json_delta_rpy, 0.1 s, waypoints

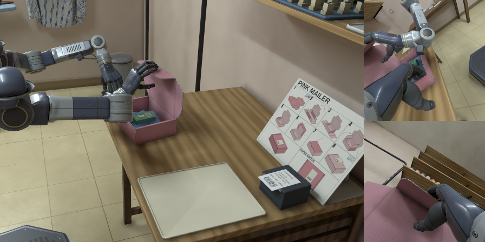R 645 7 1005, 100 -1 -4, 4 1 100, 73, tips 15 3 124, 21 89 126, 4 91 125, -13 92 121, -27 88 109. L 524 169 866, 0 -10 -100, 0 100 -10, 75, tips 15 -2 125, 21 -92 125, 4 -92 125, -12 -93 122, -28 -93 108. Base. Camera -49 -1252 1596, 49 72 -49, 84 -54 5

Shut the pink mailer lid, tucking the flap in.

{"right": {"position": {"x": -5.0, "y": 0.6, "z": -19.8}, "rotation": {"roll": 0.3, "pitch": 3.7, "yaw": 0.5}, "thumb": {"thumb_x": -0.5, "thumb_y": -0.8, "thumb_z": -0.7}, "index": {"index_x": 0.0, "index_y": 0.5, "index_z": -0.2}, "middle": {"middle_x": 0.1, "middle_y": -0.1, "middle_z": -0.2}, "ring": {"ring_x": -0.1, "ring_y": -0.4, "ring_z": -0.2}, "little": {"little_x": 0.2, "little_y": -8.7, "little_z": 1.9}}, "left": {"position": {"x": -0.1, "y": 0.5, "z": -3.7}, "rotation": {"roll": 0.8, "pitch": 0.3, "yaw": 0.4}, "grip": 0.78, "thumb": {"thumb_x": 0.1, "thumb_y": -0.4, "thumb_z": -0.1}, "index": {"index_x": 0.0, "index_y": -0.2, "index_z": 0.0}, "middle": {"middle_x": 0.2, "middle_y": -0.3, "middle_z": 1.3}, "ring": {"ring_x": 0.0, "ring_y": -0.2, "ring_z": 0.0}, "little": {"little_x": 0.0, "little_y": -0.2, "little_z": -0.1}}, "base": {"forward": -0.3, "left": 0.2, "turn_left": 0.0}}
